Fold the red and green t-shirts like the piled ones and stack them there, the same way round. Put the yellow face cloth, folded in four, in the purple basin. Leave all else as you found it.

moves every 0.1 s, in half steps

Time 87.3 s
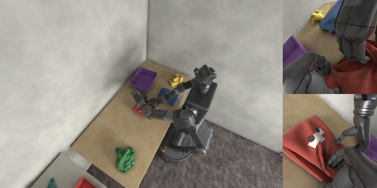C553 R537838465499600501415498552044t515517624i521576625m504576625r488577622l473579609e619801502 L515838487499600500424499435044t515483624i521424625m504424625r488424622l472421609e524770406

Ri502501501
Rm500501500
hold
hold
Ri501501501m500501501
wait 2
Rt500505500i500494500m500495500r500495500l500494500 Lt500494500i500505500m500505500r500505500l500506500
Ri500493500
Rm500494499r500495500l500494500 Li500505500m500505500r500505500l500506500
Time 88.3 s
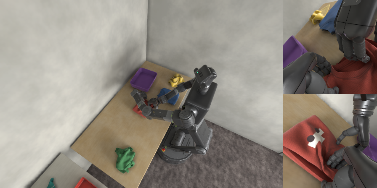C553 R537838465498600501415498552038t515520624i521574626m504574626r488574622l473575609e619801502 L515838487499600500424499434039t515481624i521428625m504427625r488427622l472425609e524770406

R502506498t500504500i500493499m500495499r500494500l500495500 Lt500495500i500505500m500505500r500505500l500506500
Ri500492499m500495500r500494500l500495500 L502506498t500495500i500505500m500505500r500505500l500505500
Rt500503500m500496500r500494500l500495500 Li500505500m500505500r500505500l500505500
R506508498t500504500i500499499m500496500r500494500l500495500 L502506498t500494500i500505500m500505500r500505500l500505500
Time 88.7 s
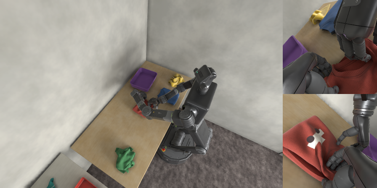C553 R537838465499600501414498552030t515524624i521569626m504568625r488567622l473569609e619801502 L514838487499600500425499434032t515480625i521433625m504433626r488433622l472432609e524770406

Rt500504500m500495500r500494500l500495500 L502504498t500494500i500505500m500505500r500505500l500505500
Rt500504500r500494500l500495500 Lt500499500i500505500m500506500r500505500l500505500
Rt500504500i500501500m500495500r500494500l500495500 L502506498i500505500m500506500r500505500l501505500
Rt500505500i500502501m500495500r500494499l500496500 Li500505500m500506500r500505500l501505500
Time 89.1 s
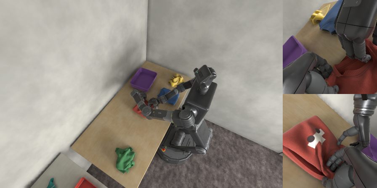C553 R537838465499600500414499552025t515528624i521571625m504565625r487561622l472563609e619801502 L514838487499600500424499434025t515479625i521439626m504439626r488439622l472438609e524770406

Rt500505500m500495500r500494499l500495500 Li500506500m500506500r500505500l500505500
Rt500505500m500494500r500494500l500495500 Li500506500m500506500r500505500l500504500
Rt500505500m500494499r500495500l500495500 Li500506500m500506500r500505500l500504500
Rt500505500m500493499r500495500l500495500 Li500506499m500507499r500505500l500505500
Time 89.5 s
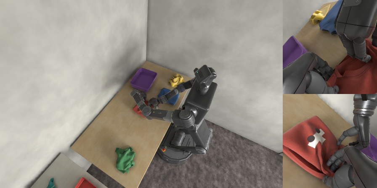C553 R537838464499600500414499552019t515532625i521571625m504561626r487554622l472557609e619801502 L515838487499600500424499434019t515479625i521445626m504446626r488445622l472443609e524770406

Rt500506500m500493499r500494499l500495500 Li500506499m500507499r500505500
Rt500506499m500496499r500494500l500495500 Li500506499m500506499r500505500l500505500
Rt500507499m500499499l500495500 Lr500505500l500505500
Rt499507499 L500508498t500487499m500502499
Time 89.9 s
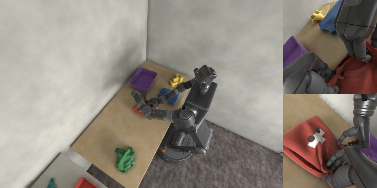C553 R537838464499600500414499552014t516537625i521571625m504559626r487548622l472551609e619801502 L515838487499600500424500435013t515479625i521451625m504452626r488451622l472449609e524770406

Lt502474494i499509496m500506497
Rt499506500 L500506496t503462488i498515493m501509495
Rt500507499 Lt503463486i498516492m501510495
Rt500507499
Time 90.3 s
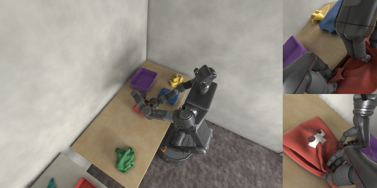C553 R537838464499600500414499552011t515540625i521572625m504560626r487547622l472549609e619801502 L514838487499600500424499434002t516470624i521453624m505452626r488453622l472451609e524770406

R504506500i500499500r500504500l500503500 Li498517492
Rt501514495i500493499m500495498r500512499l501513500 Lt503468486
R502508500t502525488i500487497m500492496
Rt504532482i500482495m501489495 Lt503467486
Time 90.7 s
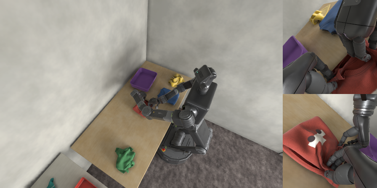C553 R537838464499600500414499552004t516546624i521570625m504560626r487556621l473558609e619801502 L515838487499600500424500434001t516469624i520454624m507452626r488453622l472451609e524770406

Rt503529484l500503500
Rt503526485
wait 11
R504508498
hold
hold
hold
hold
hold
R504496496 L500496496
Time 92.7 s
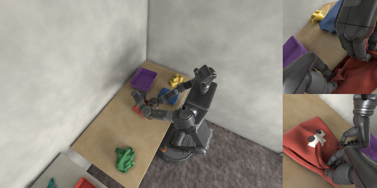C553 R537838464499600501414499552001t517549623i521568625m504561626r487559621l473561609e619801502 L515838487499600500424500434001t516469624i520454624m507452626r488453622l472451609e524770406

R502482494 L498484494
R498474492i499486496 L496474492
R498470492 L496468492
R500468492m500488495 L498468492t503467486
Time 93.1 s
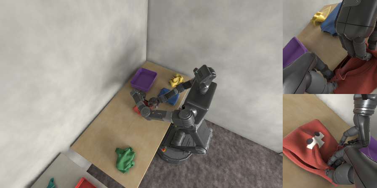C553 R536834463500600500414500552000t517549623i521567624m504561626r487559621l473561609e617801501 L514834486500600500424500434001t516469624i520454624m506453626r488453622l472451609e522769403

R500468492 L498468492
R498468492 L498468492
R498470494t502525486 L498470492
R498470492 L498470494
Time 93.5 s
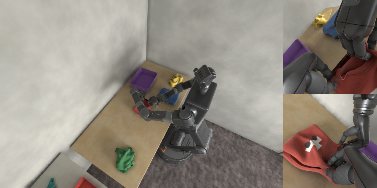C553 R536827462500600500414500552000t517549622i520567624m504561626r487559621l473561609e614800500 L513827484500600500424500435001t516469624i520454624m506453626r488453622l472451609e519767400

R498472492 L498472494
R500480496 L498480496
hold
R502498500
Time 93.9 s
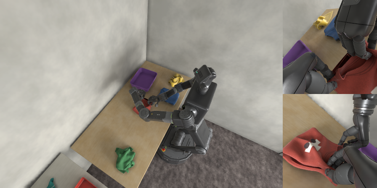C553 R535823461500600500414500552000t517549622i520567624m504561626r487559621l473561609e612800499 L512824483500600500424500434001t516469624i520454624m506453626r488453622l472451609e518765399

hold
hold
hold
R500476496504496498500e480488504 L496476492504496498500
R498454492508490496500 L490452484508490496500
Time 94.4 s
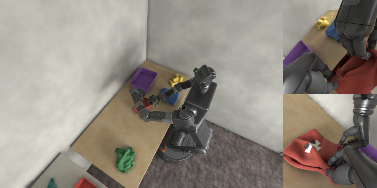C553 R535820461501600502413500550000t517549622i520567624m504561626r487559621l473561609e611799500 L512820483501600502426502433001t516469624i521453624m506453626r488453622l472451609e517765397

R496444490510488494500 L486442480510488494500
R498442490510488494500 L490444482512488494500e482486456
R498442494512488494500 L492444484512488494500
R500444498512488494500 L492444486510488494500
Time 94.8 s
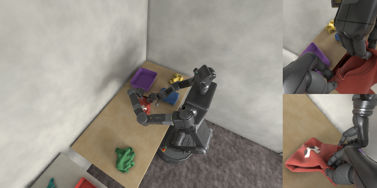C553 R534809459505599511409500542000t517549622i520567624m504561626r487559621l473561609e602794499 L509808479504599511433511427001t516469624i521453624m506453626r488453622l472451609e513762387

R504450502510484496500 L496450488508484496500
R506454506508478498500 L498456492508478498500
R508458512508474498500 L500458494508474498500
R510458516508474498500e488464544 L502458494508474498500
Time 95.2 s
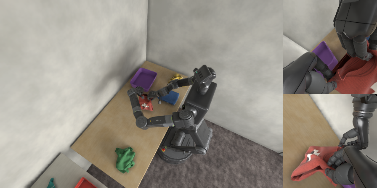C553 R535799461504598518403500526000t517549622i520567625m504561626r487559621l473561609e598789502 L508799478504598517446517418001t515469624i521453624m507453626r488453622l472451609e512761379

R514460520508474500500e490454558 L504460494508474498500
R516462526508472500500e496450562 L502462494508472500500
R516464528506472498500e502450560 L502464494508472500500
R518466528506474498500e508458552 L504466494510474500500
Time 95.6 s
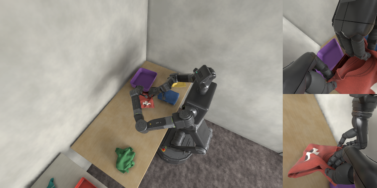C553 R538791467501597524400499506000t518550622i520567625m504561626r487559621l473561609e597779515 L508791476500597524464522410001t515469624i521453624m507453626r488453622l472451609e511759370

R516470526506474498500 L504470494508474498500
R514474524506474498500 L504474494506474498500
R512476524506474500500 L506478494506474500500
R512480524506474502500 L508480494506472502500e500488476
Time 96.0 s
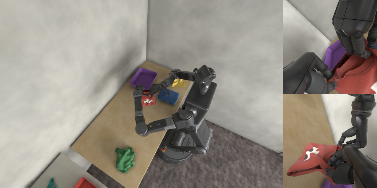C553 R540786472496596529401500486000t518550622i520568625m504561626r487559621l473561609e601773523 L508786475496596528482527405001t514469624i521453624m507452626r488453622l472451609e511758364

R512482522504474502500 L510482494504472502500
R510482524504472502500 L512482494504474502500
R508482524504472502500 L512484492504474502500
R508484526504472502500 L512484492504472502500
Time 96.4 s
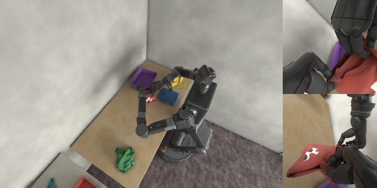C553 R542783477489595530406500466000t519550622i520568625m504561626r487559621l473561609e608770530 L510783474488595530501530405001t514468624i521453624m507452626r488453622l472451609e511757360

R508486526504474502500 L514486492504472502500
R508488524504474502500e536496522 L516488492504472502500
R506488522502472502500e536498518 L516488492504472502500
R506492520502472502500 L516490492504474502500
